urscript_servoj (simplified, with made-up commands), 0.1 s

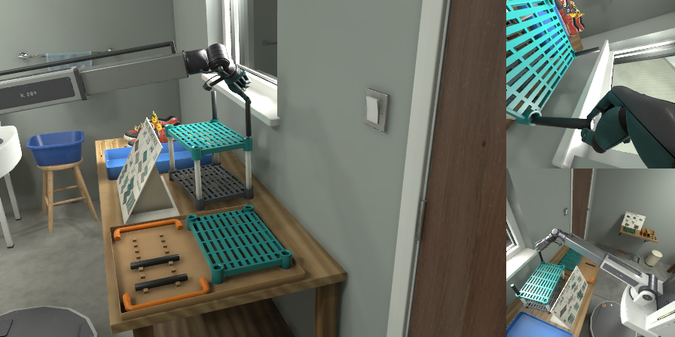R joints 3 98 291 44 -67 -110, 926 80 383, 62 1 -79, 2 100 3, 0, tips 14 33 122, 16 64 123, 7 33 75, -8 29 67, -17 30 60. Torso joints 702. Base. Camera 618 -1507 738, 19 91 -36, 98 -21 -2
servoj([0.0460, 1.7064, 0.291, 0.7606, -1.1742, -1.9260])
rq_move(254)
set_thumb([0.014, 0.033, 0.122])
set_index([0.016, 0.064, 0.123])
set_middle([0.007, 0.033, 0.075])
set_ring([-0.008, 0.029, 0.067])
set_little([-0.017, 0.030, 0.060])
set_torso([0.702])
set_base([0.000, 0.000, 0.0000])

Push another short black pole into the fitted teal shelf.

servoj([0.0466, 1.7064, 0.291, 0.7613, -1.1741, -1.9269])
rq_move(255)
set_thumb([0.015, 0.039, 0.120])
set_index([0.016, 0.060, 0.121])
set_middle([0.007, 0.033, 0.077])
set_ring([-0.009, 0.030, 0.069])
set_little([-0.016, 0.031, 0.063])
set_base([0.000, 0.000, -0.0001])
